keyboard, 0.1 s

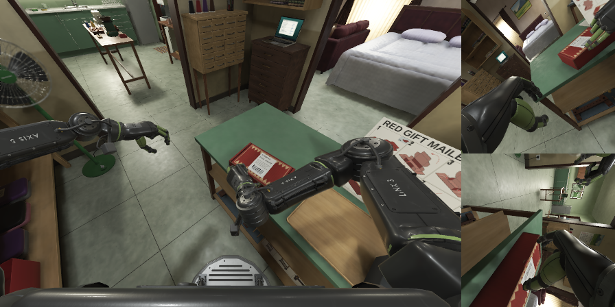R 59 501 316, 48 64 60, -79 1 62, 90, tips 15 -6 124, 24 99 125, 6 99 125, -10 40 66, -21 39 60. L -272 430 414, 19 97 17, -74 25 -63, 40, tips 15 -19 124, 24 -74 125, 6 -75 126, -10 -40 66, -22 -39 59. Base. Head 0 49. Camera 1405, 0 75 66, 100 0 0

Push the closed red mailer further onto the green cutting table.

R> d1 f17 s1 x1
